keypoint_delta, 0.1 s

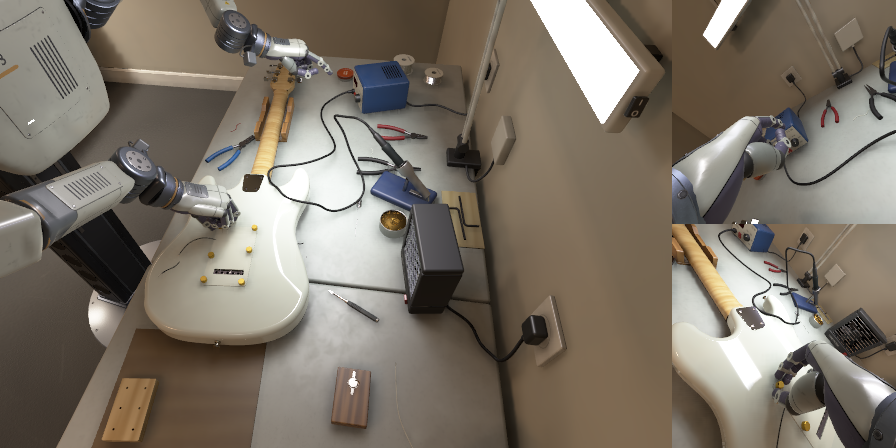R -250 634 492, 0 100 0, 93 0 37, 12, tips 15 33 125, 24 60 125, 7 60 126, -10 40 66, -21 39 59. L -79 579 938, 36 93 9, -90 37 -22, 0, tips 33 -78 94, 29 -110 121, 5 -40 64, -10 -37 59, -22 -37 54. Base. Camera 716, 0 79 61, 100 0 0

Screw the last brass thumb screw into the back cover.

R499500500508500503493500496t500505500i500496500m500495500r500500500l500500500 L500500500t500500500i500500500m500500500r500500500l500500500 B500500500
